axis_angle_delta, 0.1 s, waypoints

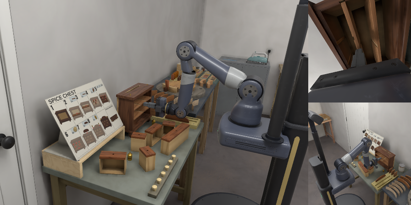R 615 -26 169, 100 -2 0, 0 0 -100, 0. Base. Camera 106 1233 685, 32 -88 -35, -93 -36 5

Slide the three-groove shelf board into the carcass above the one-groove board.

position: -1.8 -1.0 0.4; rotation: -0.57 0.81 -0.09 8.5
base: 0.0 0.0 0.0
